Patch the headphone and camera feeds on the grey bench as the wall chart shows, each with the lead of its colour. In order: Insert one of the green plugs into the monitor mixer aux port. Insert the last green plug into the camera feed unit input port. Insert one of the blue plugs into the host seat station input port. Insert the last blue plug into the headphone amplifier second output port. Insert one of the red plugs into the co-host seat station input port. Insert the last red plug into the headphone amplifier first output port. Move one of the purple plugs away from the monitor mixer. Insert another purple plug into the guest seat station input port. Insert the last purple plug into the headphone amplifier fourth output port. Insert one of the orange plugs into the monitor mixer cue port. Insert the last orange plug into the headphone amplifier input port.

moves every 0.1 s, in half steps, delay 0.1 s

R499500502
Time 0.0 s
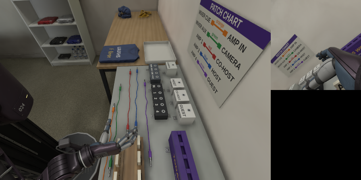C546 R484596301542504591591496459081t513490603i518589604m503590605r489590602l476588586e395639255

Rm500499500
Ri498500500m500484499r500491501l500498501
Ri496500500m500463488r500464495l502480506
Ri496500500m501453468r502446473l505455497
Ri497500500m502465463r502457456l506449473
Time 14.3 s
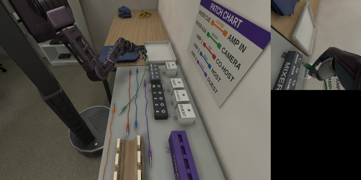C546 R516620445565569470552489585004t515526605i513548605m505538552r491536547l482535543e449596376

R578504486471486479500
R561514488477490484500t499512496i502488495
R539524493488494490500t500514495i503486494
R520522498t500515495
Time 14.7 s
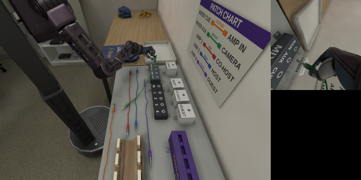C546 R531622442576554464544499590004t514526604i513548605m505538552r491536547l482535543e458592377

Rt499509497i501491497
R499500502500500500500
hold
hold
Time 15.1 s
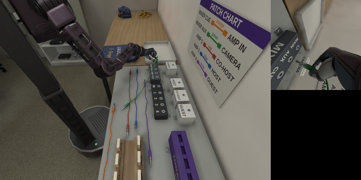C546 R533624442577553464543499590004t514526604i513548605m505538552r491536547l482535543e458592378

hold
hold
R496498499
R496498499498500499500
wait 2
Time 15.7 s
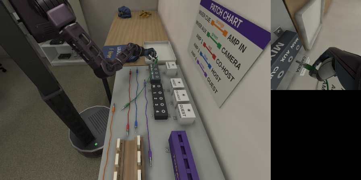C546 R533624441577553464543499590004t514526604i513548605m505538552r491536547l482535543e458592377

R497506503497500497500
R498514506495500496500
R497520507494500495500
R498520506494500495500
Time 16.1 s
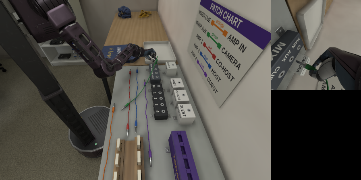C546 R533625442577551463543500590004t514526604i513548605m505538552r491536547l482535543e458592378

R497520503494500495500
R499518502494500498500
R497516500
R499512502498500499500
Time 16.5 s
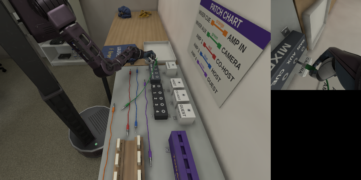C546 R533629442579547461543503590004t514526604i513548605m505538552r491536547l482535543e457593381

hold
hold
hold
R498508499t500510497i502488495
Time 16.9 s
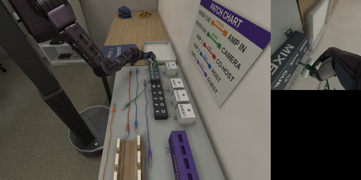C546 R533631442579547460543503590004t514526604i513548605m505538552r491536547l482535543e456594382

R498518499
R497524500t500511497
R497524500t500512496i502488495
Rt501515495i503485494
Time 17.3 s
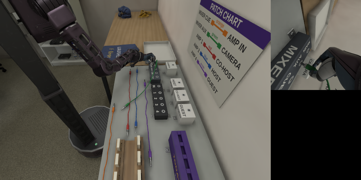C546 R533634442579546460543503590004t513526604i513548605m505538552r491536547l482535543e456594383

R499510502t502517494i503483493
R500508500t504519493i504480491
R498508499t504521492i502478489
Rt505524491i503476488
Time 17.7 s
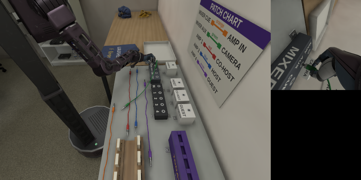C546 R533635442579546461543503590003t511527604i514547605m505538552r491536547l482535543e455594384

R498502499502500504500t503512496i502487495
R500494500505500509500t501500500i501500500
R501486498509500515500t500498500i501502500
R503480497512502520500t500497500i501503500
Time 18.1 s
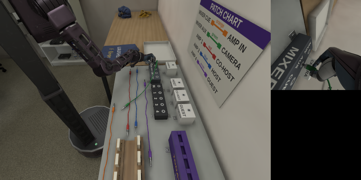C546 R533635442577551462543502590005t512526604i514549605m505538552r491536547l482535543e456594383

R500478497514500521500
R498480496514500521500i501501500
R500486497510500516500t500502500i501500500
R500492500t500502500
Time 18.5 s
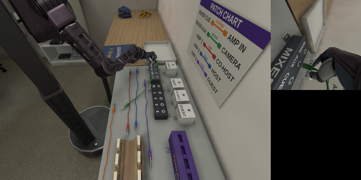C546 R533631441569564467543500590008t512524604i515551606m505538552r491536547l482535543e459592379

hold
Ri499502500m500499504r500500501l500500502
Rt501499500i498502500m500498506r500498505l500498504
Rt501504500i498496500m500499509r500498509l501497507
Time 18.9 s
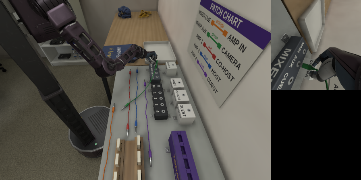C546 R533631442568566468543500590007t512526604i515552605m505537555r491536547l482535544e460591378

R500498500502500507500
R500498500506500512500i500494500
R501496498507500516500t500504500i501494500r500500501
R500498497507500516500
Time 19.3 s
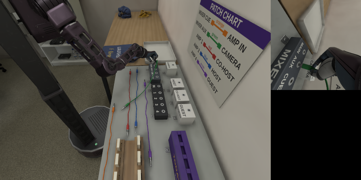C546 R533631442564570469543500590000t513529604i513548606m505536562r492534556l482532550e461590377

R500498497507500516500t500504500i500499499
R500500500507500516500t500504498i501491497
R501508498t501510496i502485494m500500498r500500498l500500498
R501516498502500504500t502518493i504479491m500500497l501500498
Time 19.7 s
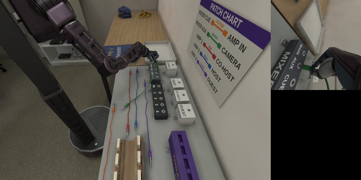C546 R533631442556578473543500590000t513530604i514545606m505536562r492534555l482532550e464588376

R501524496r500500497l501500498
R501532496m500500497l501500498
R504536495r500500498
R504536495m500500497r500500498l500500498
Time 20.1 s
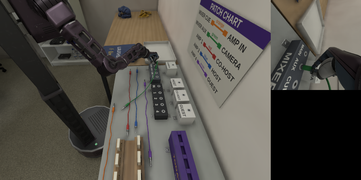C546 R533634442556579474543499590000t512531604i514545606m505536558r492534552l483532547e464588377

hold
Rm500500497r500500498l500500498
hold
Rm500500498r500500498l500501498
R503528493
R503524493t503514495i503484493m500501499r500501498
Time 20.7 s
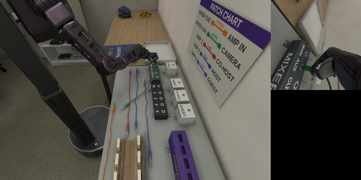C546 R533634442557578475543498590000t511530604i514545606m505537554r492534549l482533544e463589377

R502516494t502512497i502486495m500501499l500501499
R501506496t502510497i502488495m500501499
R498498496t502509498i502489496r500501499
R498494496t502508498l500501500
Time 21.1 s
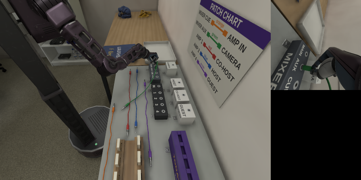C546 R533634442556579474543499590000t512530605i514545606m505538553r492535548l482534543e464589377

Rt501508498i501491497m500500501r500501500l500501501
Rm500500502r500500501l500500501
Rt500508498r500500502
Rt500507498i501492497m500499502l501499501
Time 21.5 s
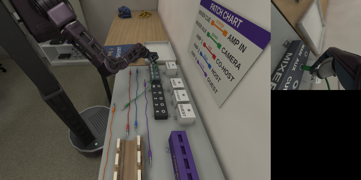C546 R533633442555579474543500590000t513530605i514545606m505538554r492535548l482534544e464588376

R496496499e504496495
R479488504t500501499i500499500m500499503r500500502l500500501
R461478507497496500500t500490500i499512501m500500505r500499504l500500503
R451472504491486505500t500481500i499521501m500500505l500499502
R453472498485474509500t500482500i499522500m500500505r499500503l501498503
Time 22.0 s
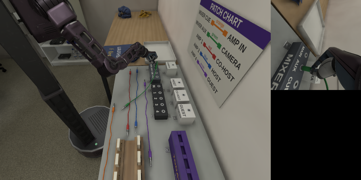C546 R530631442555579474542501591000t513529604i514545606m505536558r492535551l482534546e463588375

R459478490480468512500i499517498r500500502l500499503
R466482485479468514500i500507498m500500501r500500502l500500501
R469486478479468514500l500500501
R472486475480468515500l500500501
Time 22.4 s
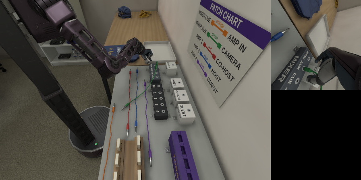C546 R521627441554580475524515596028t513512604i512568606m505536563r492534554l482532549e468583368

R473488470479470517500
R474490469479470517500
R475492464479470517500
R477492461479472519500
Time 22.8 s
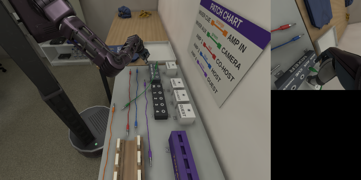C546 R516624435552582474500530595028t513511604i513567605m505536562r492534555l482532550e473575362

R477496458479474519500
R477498456479474519500
R475500454478474521500
R475500452478474524500
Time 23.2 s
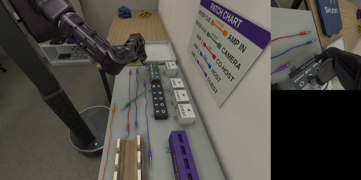C546 R511624426546584472478541588028t513511604i513567605m505536562r492534555l482532550e477568357

R476502447480476525500
R475504444480476525500e515460481
R475508439480478528500e519450482
R474510433479480529500e514456483
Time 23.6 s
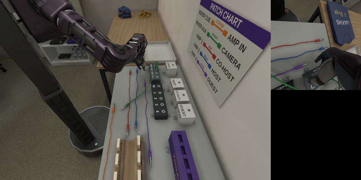C546 R506624416537587467455548576028t513511604i513567605m505536562r492534555l482532550e479562354

R471512428482484532500e508462481
R470514422485486534500e502470478
R471518418491490537500
R469522417496494537500
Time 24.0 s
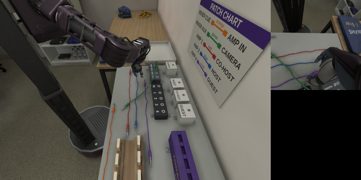C546 R500627401523589461437544563028t513511604i513567605m505536562r492534555l482532550e481554350

R469524414503498538500
R471528415508500537500
R471532421515504535500
R471536431519506533500
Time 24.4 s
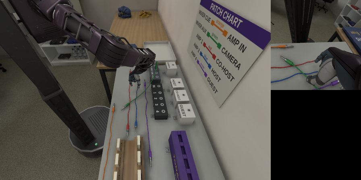C546 R494632383500593462426525562028t513511604i513567605m505536562r492534555l482532550e478551345

R476534450518508525500
R482532468516506518500
R488520486510504510500
hold
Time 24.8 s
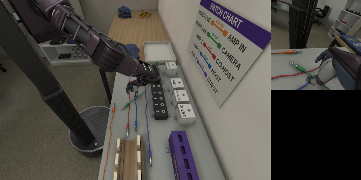C546 R489639373481595475426503567028t513511604i513567605m505536562r492534555l482532550e476554343

hold
hold
R489510494t500511500i500489500
R478520485499500502500t500505500i500495500
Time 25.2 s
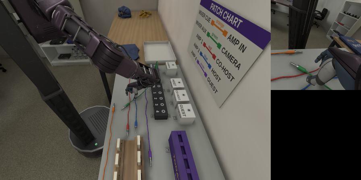C546 R488640372479595476426500568028t513512604i513567605m505536562r492534555l482532550e475555343

R468530479i500497500
R466536478t500504500i500495500
R473540483t500504500i500495500
R483538489t500504500
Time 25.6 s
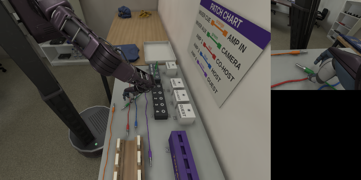C546 R482647368478595476426500568017t513519605i513559605m505536562r492534555l482532550e473557342

R491530495t500504499i500495499
R497520500t501512497i502488497m500500498r500500498l500501499
R502510507t500504499i500496499m499500500r500499500l501500500
R507504511t501509498i501492498m500500498r500500499l501500499
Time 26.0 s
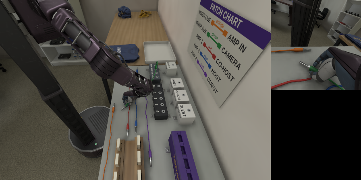C546 R481652367478594476426500568004t513527603i514550604m505536561r492534554l482533549e472561344

R508500512t499495502i498507502m500500501r500500501l500500501
R508500512t499494502i499508502
Rt498493502i498509502l500500501
Rt499496500i500503500
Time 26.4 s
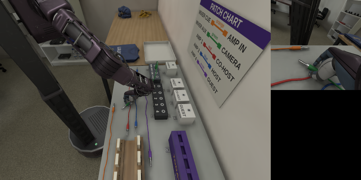C546 R482653368478594476426500568010t514524605i513555606m505536562r492534555l482533550e472563346

hold
Ri500501500
Rt499499500
Rt499504500i500495500
hold
